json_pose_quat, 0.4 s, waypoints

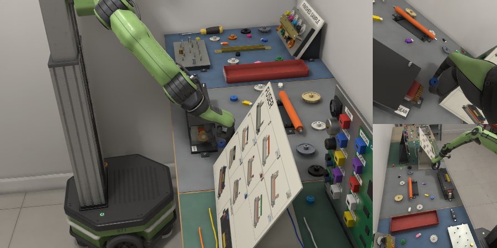R 369 -678 46, 0 -1 -100, 100 -7 0, 9, tips 15 30 124, 15 65 125, 7 44 63, -10 43 55. Base. Camera 158 -1817 843, 8 84 -53, 99 -14 -6
{"arm": {"position": [0.369, -0.678, 0.046], "rotation": [0.004, 0.731, 0.682, -0.001], "gripper": 0.009, "thumb": [0.015, 0.030, 0.124], "index": [0.015, 0.065, 0.125], "middle": [0.007, 0.044, 0.063], "ring": [-0.010, 0.043, 0.055]}, "base": [0.000, 0.000, 0.000]}

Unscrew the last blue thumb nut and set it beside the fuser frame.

{"arm": {"position": [0.369, -0.680, 0.014], "rotation": [0.001, 0.729, 0.684, 0.002], "gripper": 0.000, "thumb": [0.016, 0.042, 0.121], "index": [0.017, 0.051, 0.121], "middle": [0.007, 0.045, 0.063]}}
